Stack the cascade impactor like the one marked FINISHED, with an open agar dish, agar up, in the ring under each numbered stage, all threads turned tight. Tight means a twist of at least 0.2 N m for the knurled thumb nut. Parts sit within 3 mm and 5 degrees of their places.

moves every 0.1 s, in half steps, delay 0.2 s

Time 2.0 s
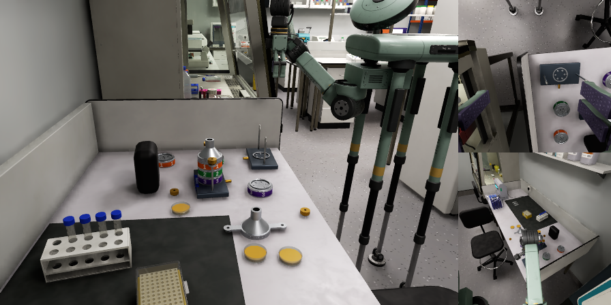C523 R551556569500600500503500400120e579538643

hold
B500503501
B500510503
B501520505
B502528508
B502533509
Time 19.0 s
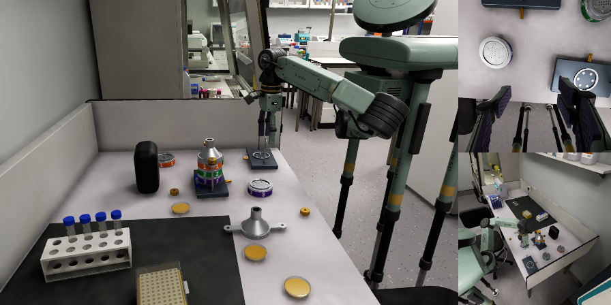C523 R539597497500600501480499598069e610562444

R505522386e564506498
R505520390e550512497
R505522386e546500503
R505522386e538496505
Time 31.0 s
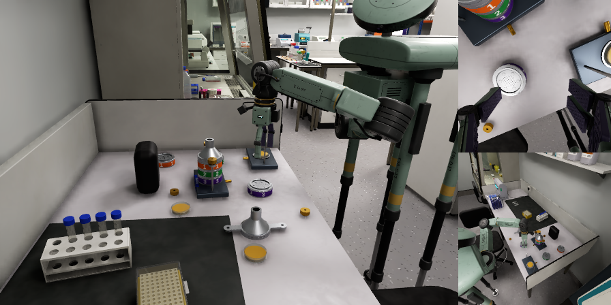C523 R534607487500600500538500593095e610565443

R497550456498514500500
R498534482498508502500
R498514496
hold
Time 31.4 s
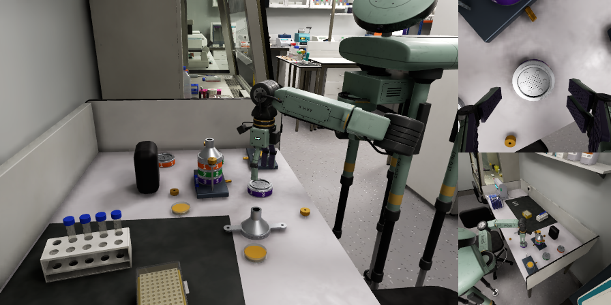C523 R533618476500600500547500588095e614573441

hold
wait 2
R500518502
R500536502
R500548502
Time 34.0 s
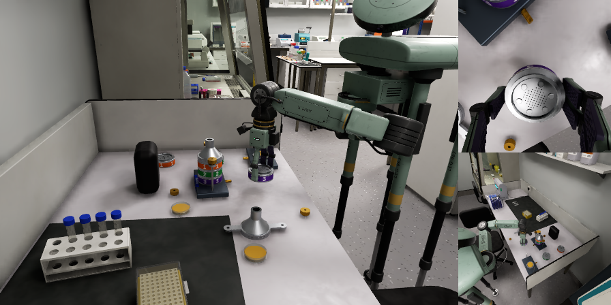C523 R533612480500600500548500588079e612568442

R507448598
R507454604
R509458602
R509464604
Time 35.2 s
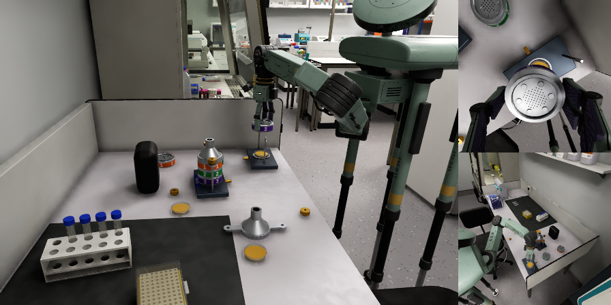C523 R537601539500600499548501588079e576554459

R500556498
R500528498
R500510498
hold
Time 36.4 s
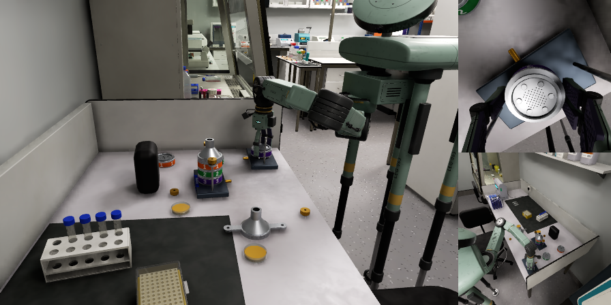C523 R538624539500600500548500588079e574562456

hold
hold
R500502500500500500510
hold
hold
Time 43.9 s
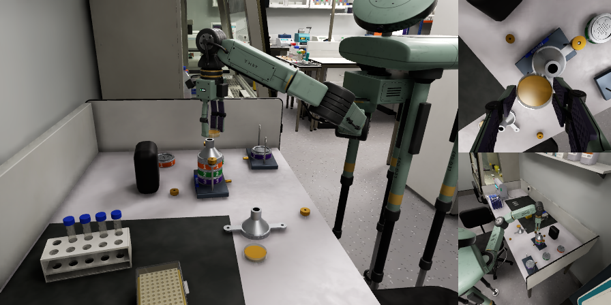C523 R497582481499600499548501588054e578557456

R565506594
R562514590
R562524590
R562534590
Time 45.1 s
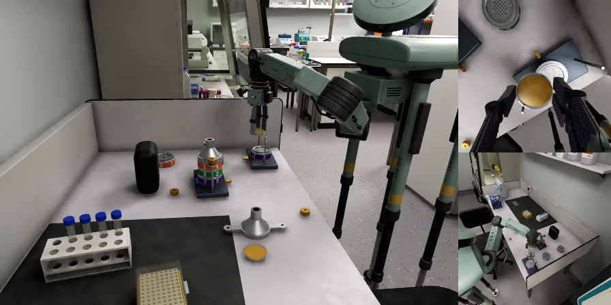C523 R534602535500600499548501588054e578554458

R504528506e482534494
hold
hold
hold
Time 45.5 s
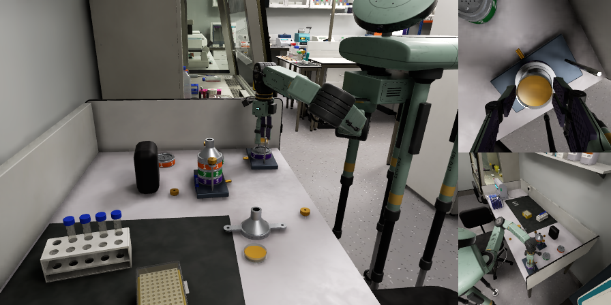C523 R537611539500600500548500588054e574559457

R502520502
R504538502
R504536502
R502524500
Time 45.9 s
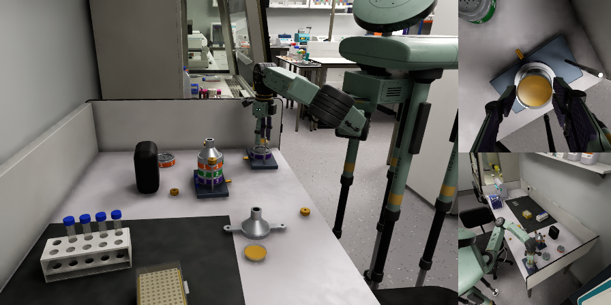C523 R538614539500600500548500588054e574560457

R500512500
hold
hold
R500502500500500500510
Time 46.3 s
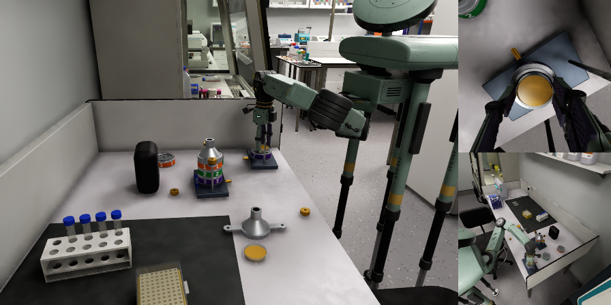C523 R538618540500600500548500588054e574561457

hold
hold
hold
hold
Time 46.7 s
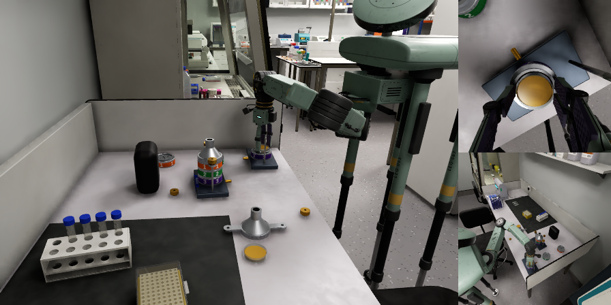C523 R538618540500600500548500588064e574562457

hold
R498484500
R498458500
R478446497
R444446490
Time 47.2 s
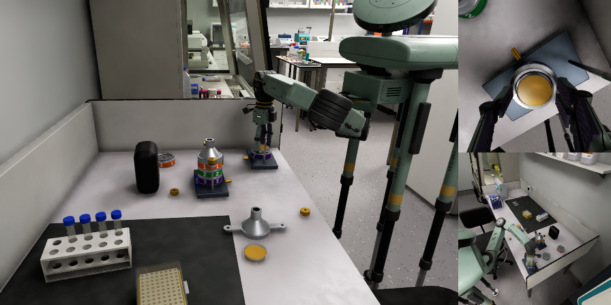C523 R538616540500600500548500588064e574560457

R414468484
R395498481
R389520481500500500531
R385526481
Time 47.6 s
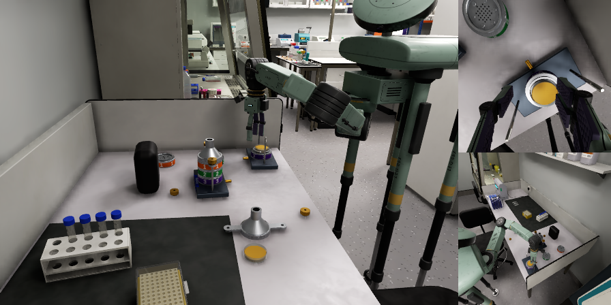C523 R525607537500600500548500588064e569559461

R387528481
R389528481
R407530483
R444536490
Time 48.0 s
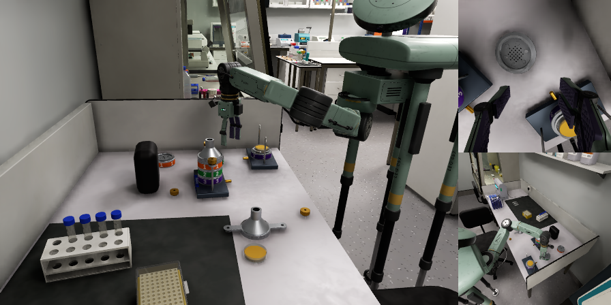C523 R498612533501600501548499588085e559563467

R472532495
R490516498
hold
hold
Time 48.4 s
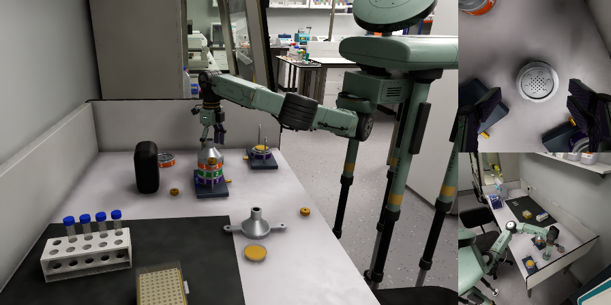C523 R490618531501600500548499588095e555567470

R506518504
R510534508
R508548506
R504548502
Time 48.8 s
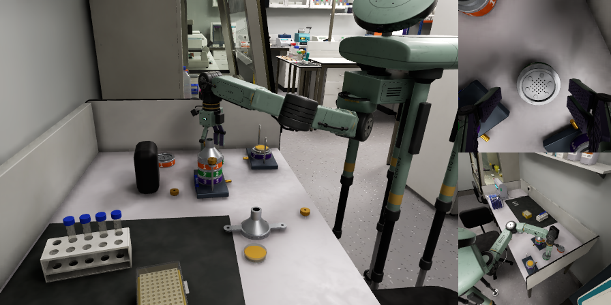C523 R491620532500600500548500588095e555568469

R502540500
R500526500
R500512500
hold
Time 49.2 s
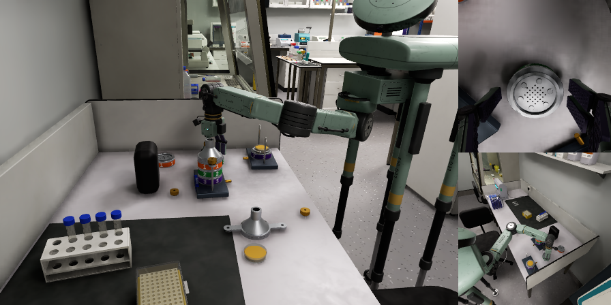C523 R491630532500600500548500588095e555572468

hold
R500498500500500500476
hold
hold
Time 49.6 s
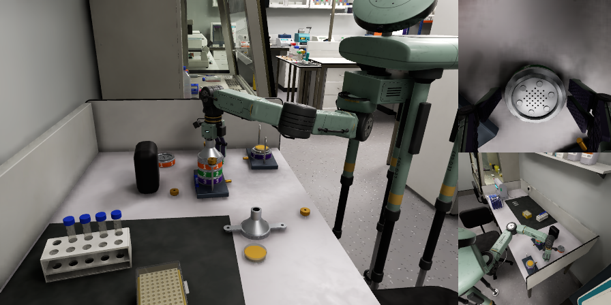C523 R491630532500600500548500588095e555572468

hold
hold
hold
R500496500
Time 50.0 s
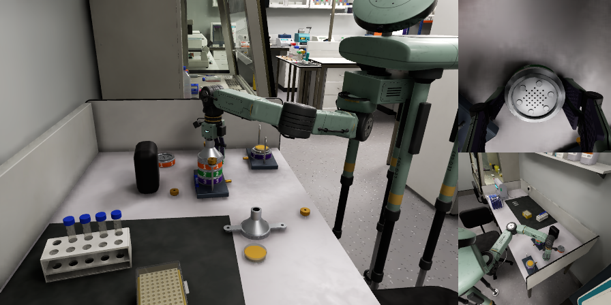C523 R491630532500600500548500588079e555572468

R504476500
R514452502500500500490e506484500
R544442507
R576440512
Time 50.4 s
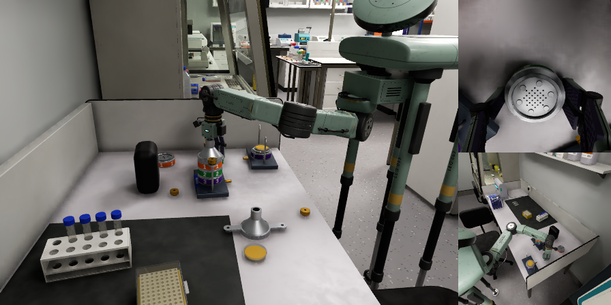C523 R492627532500600500548500588079e556570468

R592440513
R596444515
R598452515
R601458517
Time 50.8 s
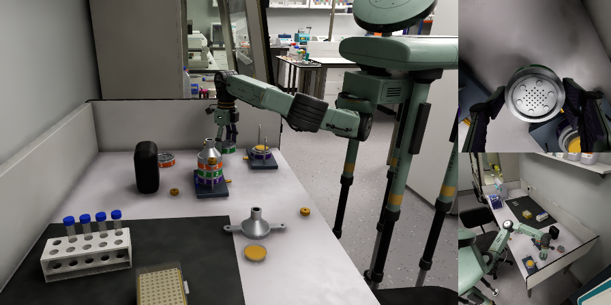C523 R508614534499600500548500588079e564563463

R605472517
R600490515
R572512510
R542524507
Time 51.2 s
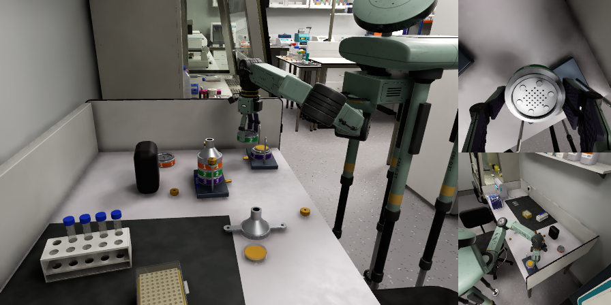C523 R529607538499600500548501588079e573558459

R518520504
hold
hold
hold
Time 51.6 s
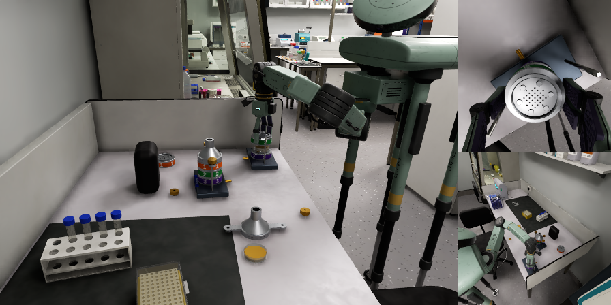C523 R537611539500600500548500588079e575559457

R502516502
R504530502
R502532502
R500526500
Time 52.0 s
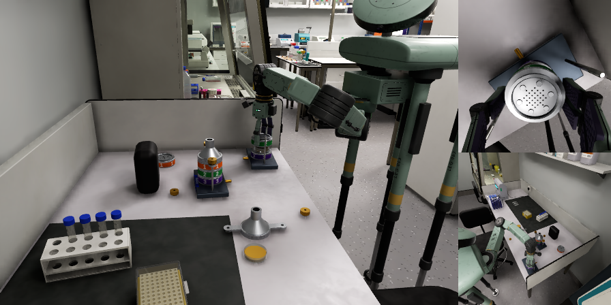C523 R538614540500600500548500588079e574560457

R500520500
R500514500
R500506500
hold
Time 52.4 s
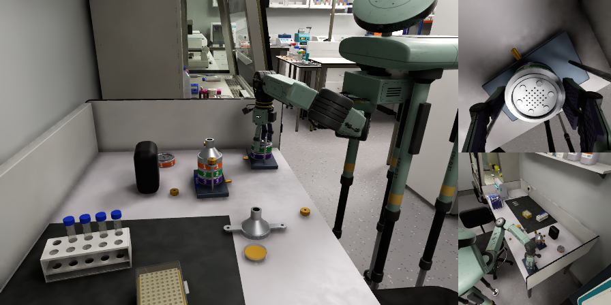C523 R538619540500600500548500588079e574561457

hold
R500502500500500500510
hold
hold
hold
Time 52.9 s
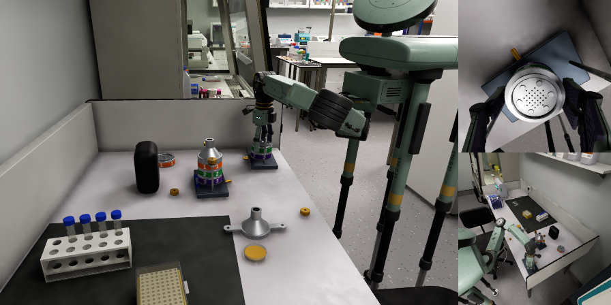C523 R538619540500600500548500588083e574562456

R500486500
R500460500
R500430496500502500500e506480506
R500406490500504500500e510474508
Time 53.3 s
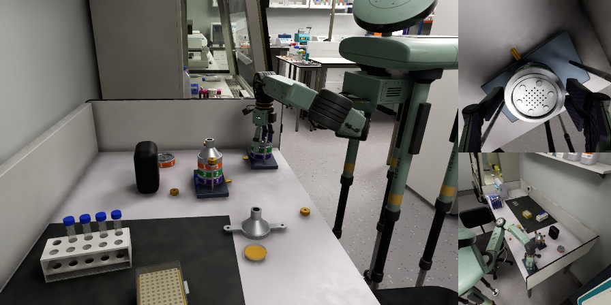C523 R538617540500600500548500588089e574560457

R497404468500506500480e524480497
R494420438500506500500
R492448410500506500500
R489476394498506498500
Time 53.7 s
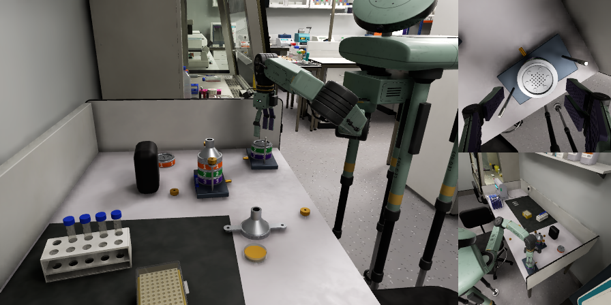C523 R538598535500600500551500586084e580557455

R489494386498506498500e575514464
R489502386498506500500e581504470
R489500386e583494478
R489500384500504500500e574498484
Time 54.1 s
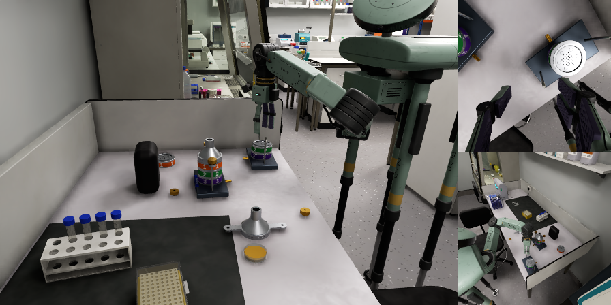C523 R535593513500600500555500584069e595561448

R489500384500506500500e568490492
R489502384498506500500e556498492
R489500384498506500500e542506493
R489502386498506500500e538494499
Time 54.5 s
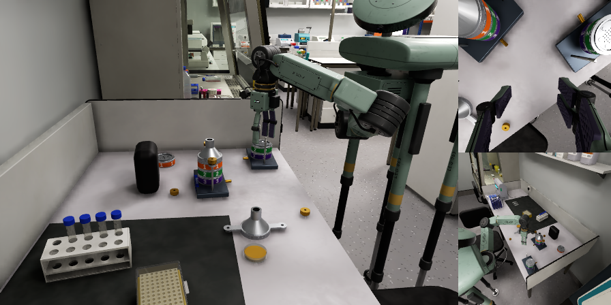C523 R533593488500600501558499582069e609560445

R489502386498504500500e530492501
R489502386498504500500
R489508386498506500500
R489516390498506502500
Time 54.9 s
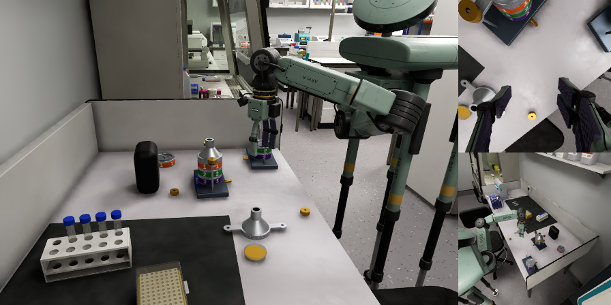C523 R531593464500600501561499579069e615560444

R489524392498504502500e504498500
R489532392498504500500e500494502
R489538394498506500500
R487544394498506500500
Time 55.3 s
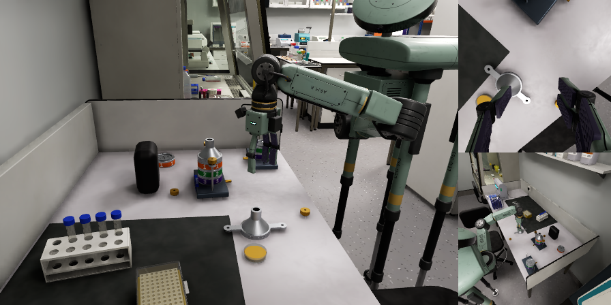C523 R528598437500600501564499577069e615562444

R487548394498504500500
R487544398498504502500
R489550400498506502500
R489558408496506500500
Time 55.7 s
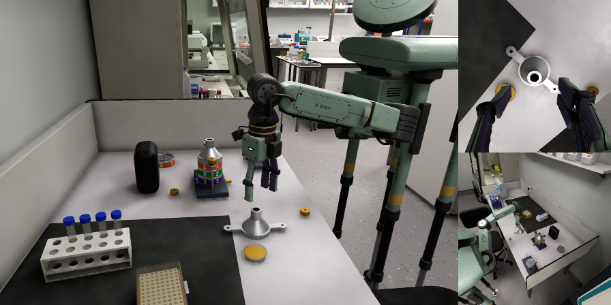C523 R527606418501600501567499575069e609568442

R490560428496504500500
R491554462498504500500
R496542486
hold
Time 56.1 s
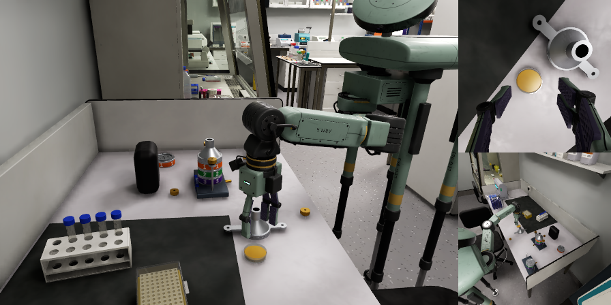C523 R525618400500600501569499572069e603574442

hold
hold
hold
R498522500
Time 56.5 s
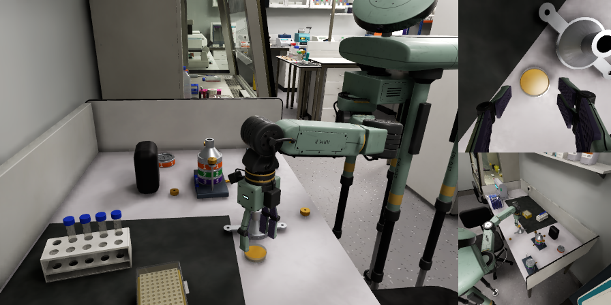C523 R525621399500600500570500571069e603575441

R498540502
R498544502
R498528502
R500516500
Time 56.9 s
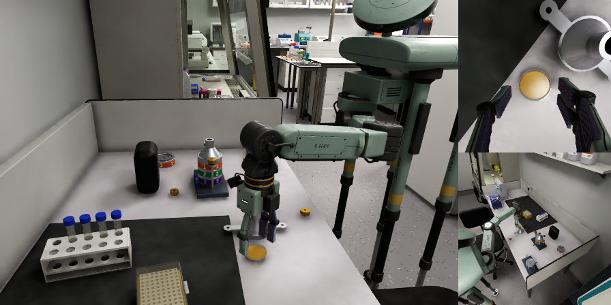C523 R524627400501600500570500571069e604578441

hold
hold
R500500500500500500482
hold
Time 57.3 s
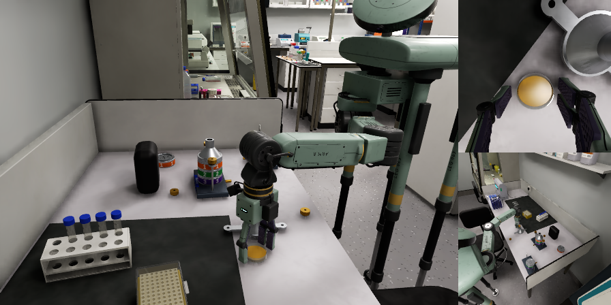C523 R524630400500600500570500571069e604579440

hold
hold
hold
hold
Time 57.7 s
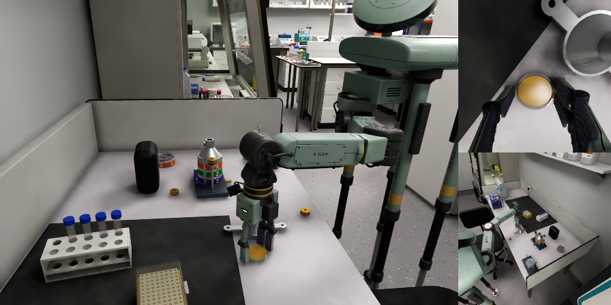C523 R524630400500600500570500571054e604579440

R500494500
R500474500
R500448504
R502422514
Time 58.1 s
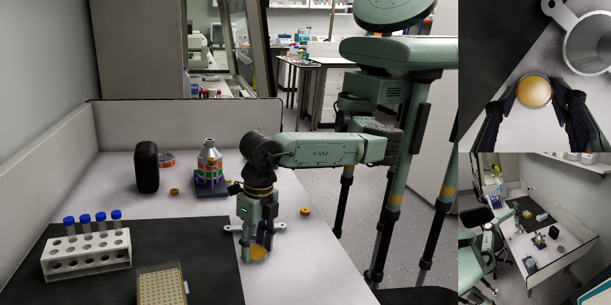C523 R524628400500600500570500571054e604578441

R503406530
R506416558
R508440584
R509464602
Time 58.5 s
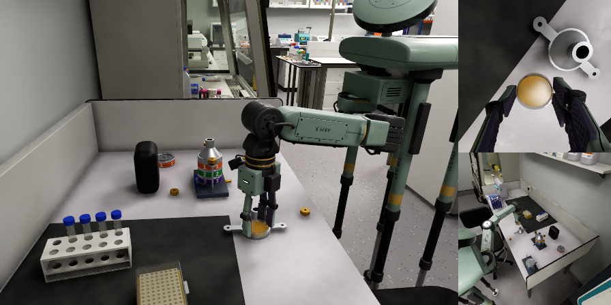C523 R525610406500600500570500571054e605570442

R511480608502500500500
R509486610
R509486612
R509486612
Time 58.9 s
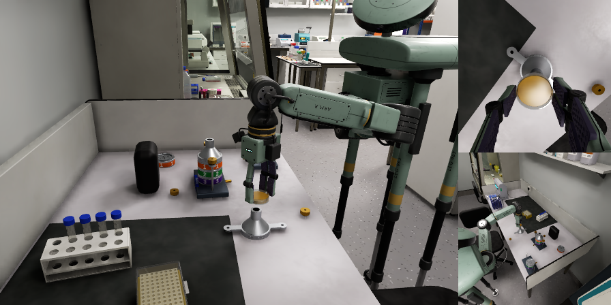C523 R527604429500600499570501571054e614565443

R511486612
R511486612
R509484612
R509486610
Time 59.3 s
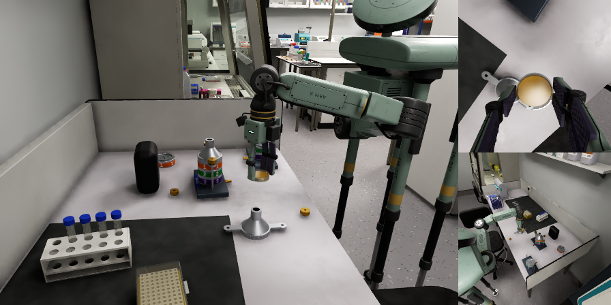C523 R529601452500600499570501571054e617561444

R509486614
R509486614
R509484612
R509484612
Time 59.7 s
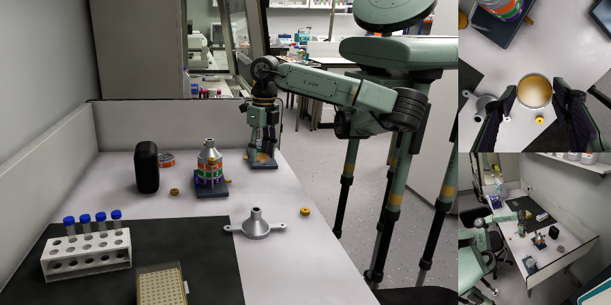C523 R531598476500600499570501571054e615556446

R509484614e456486511
R509486610e446498507
R509486610e440492514
R509486612e428496516
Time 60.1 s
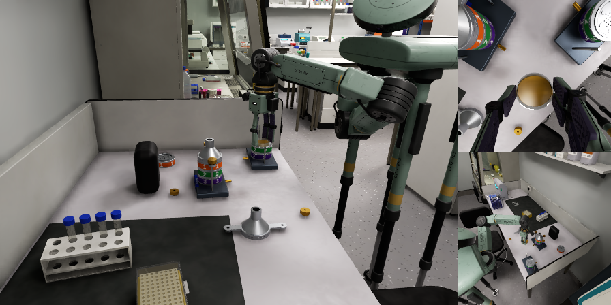C523 R534595499500600499570501571054e606553449

R511486612e423496522
R509490612e415502528
R509498610e419492536
R509526592e425510530
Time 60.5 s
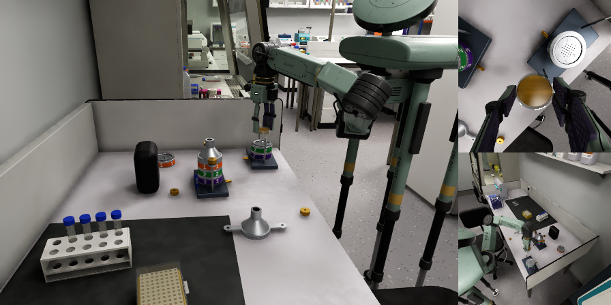C523 R536592523500600499570501571054e590551454

R508554576e429528520
R503562544e452534507
R500550518
R500528504
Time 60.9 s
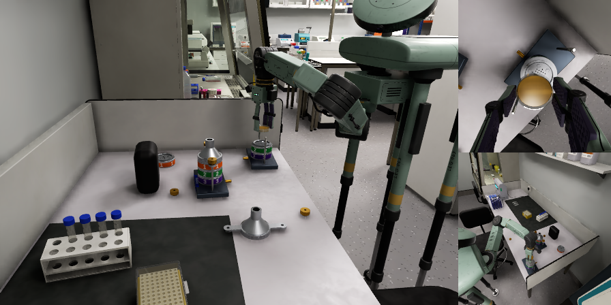C523 R537601539500600499570500571054e576554459

R500510500
hold
hold
R502520500
R504538502
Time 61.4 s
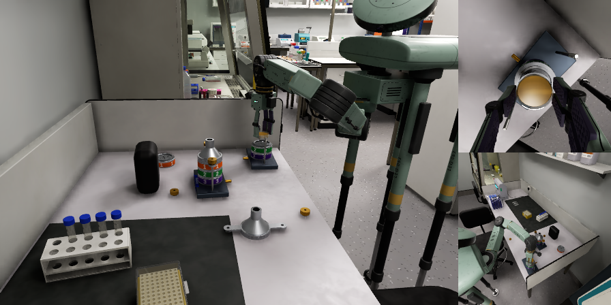C523 R537604540500600500570500571054e575556458

R502538502
R500524500
R500512500
hold
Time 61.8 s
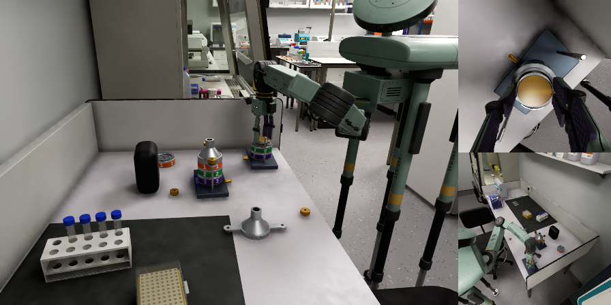C523 R538611540500600500570500571054e575558457

hold
R500502500500500500510
hold
hold
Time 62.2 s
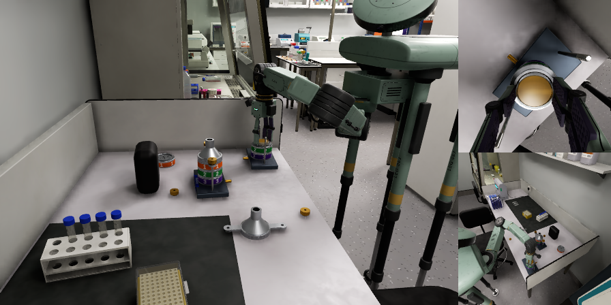C523 R538611540500600500570500571054e575559457

hold
R498486500
R494464500
R470460497500500500531
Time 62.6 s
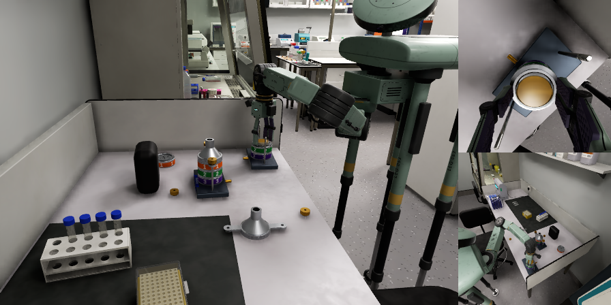C523 R538612540500600500570500571064e575558457

R432476490
R404492487
R394498485
R392502485
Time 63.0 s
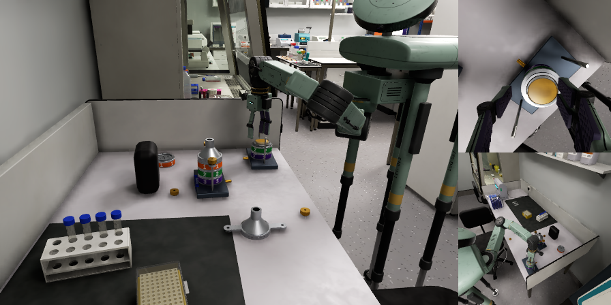C523 R528605538500600500570500571075e570557461

R396506485
R394508485
R392512485
R394514485
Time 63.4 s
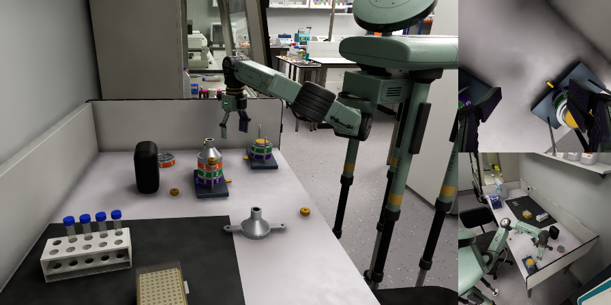C523 R502606535501600500570499571095e561559468

R394516485
R394518485
R394518485
R396518485
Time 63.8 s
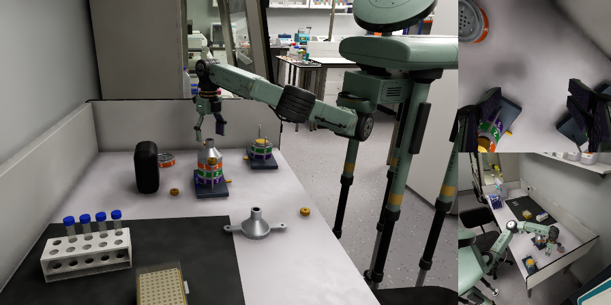C523 R480609532501600500570499571095e550563478

R392518485
R398516487
R408516489
R422518490
